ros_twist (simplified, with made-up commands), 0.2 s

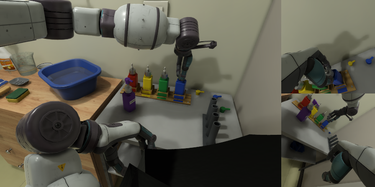R 378 -19 910, 0 -39 -92, 95 -29 12, 50, tips 22 23 154, 30 93 155, 6 93 154. L 875 -16 939, -1 1 -100, -95 -31 1, 23, tips 23 -32 154, 30 -78 155, 6 -74 154. Base. Camera 163 -145 1306, 74 37 -57, 44 -90 -2

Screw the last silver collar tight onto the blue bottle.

right_twist: {linear: {x: 0.000, y: 0.000, z: 0.000}, angular: {x: 0.00, y: 0.00, z: 0.00}}
right_gripper: {position: 0.050}
right_thumb: {thumb_x: 0.000, thumb_y: 0.000, thumb_z: 0.000}
right_index: {index_x: 0.000, index_y: 0.000, index_z: 0.000}
right_middle: {middle_x: 0.000, middle_y: 0.000, middle_z: 0.000}
left_twist: {linear: {x: 0.000, y: 0.000, z: 0.001}, angular: {x: -0.02, y: -0.01, z: -1.80}}
left_gripper: {position: 0.008}
left_thumb: {thumb_x: 0.000, thumb_y: 0.000, thumb_z: 0.000}
left_index: {index_x: 0.000, index_y: 0.009, index_z: -0.002}
left_middle: {middle_x: 0.000, middle_y: 0.000, middle_z: 0.000}
cmd_vel: {linear: {x: 0.000, y: 0.000}, angular: {z: 0.00}}
